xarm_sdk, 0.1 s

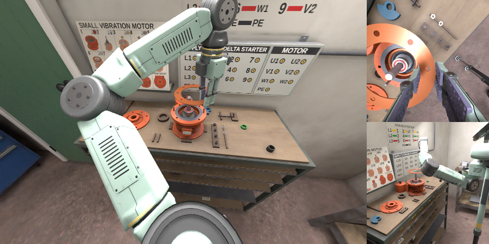R 647 -10 239, 0 0 -100, -75 -66 0, 27. Base. Head 9 43. Camera 238 13 493, 72 11 -68, 15 -99 0
arm.set_servo_cartesian([646.6, -9.8, 239.5, 179.9, -0.2, -49.0])
arm.set_gripper_position(189)
base.move(0.0, 0.0, 0.0)
head.move(8.7, 43.2)

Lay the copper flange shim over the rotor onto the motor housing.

arm.set_servo_cartesian([643.6, 10.3, 230.5, 180.1, 0.1, -50.1])
arm.set_gripper_position(63)
